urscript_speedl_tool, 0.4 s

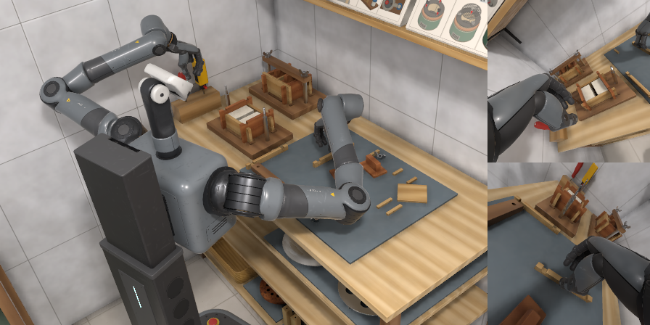R 151 1090 1510, 2 100 0, -54 1 84, 25, tips 17 26 123, 25 68 125, 6 68 125, -13 40 67. L -276 852 1668, 0 100 -1, -72 -1 -69, 19, tips 16 -29 124, 25 -65 124, 6 -65 125, -13 -40 67. Base. Camera 1163, -7 60 80, 99 12 0

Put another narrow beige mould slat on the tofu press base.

speedl(in_tool([0.002, -0.002, 0.080, 0.00, 0.02, 0.00]), a=5) # right
rq_move(187) # right
set_thumb([0.000, 0.000, 0.000]) # right
set_index([0.000, 0.000, 0.000]) # right
set_middle([0.000, 0.000, 0.000]) # right
set_ring([0.000, 0.000, 0.000]) # right
speedl(in_tool([0.000, 0.000, 0.000, 0.00, 0.00, 0.00]), a=5) # left
rq_move(204) # left
set_thumb([0.000, 0.000, 0.000]) # left
set_index([0.000, 0.000, 0.000]) # left
set_middle([0.000, 0.000, 0.000]) # left
set_ring([0.000, 0.000, 0.000]) # left
set_base([0.000, 0.000, 0.000])
